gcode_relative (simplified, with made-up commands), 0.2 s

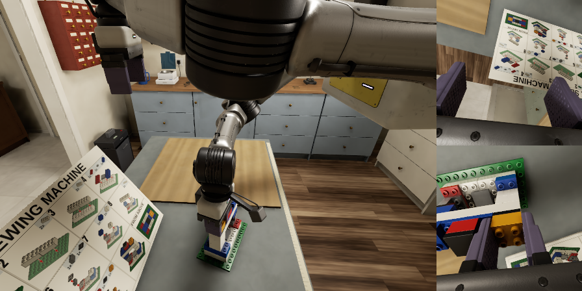R 430 167 127, 0 0 -100, 42 91 0, 31. L 614 49 442, 0 0 -100, 0 100 0, 94. Base. Camera 437 516 549, -3 -86 -50, -100 3 0

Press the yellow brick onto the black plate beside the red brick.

T1 G91 G1 X1.0 Y-0.2 Z2.7 A0.0 B0.0 C0.0 S40.6
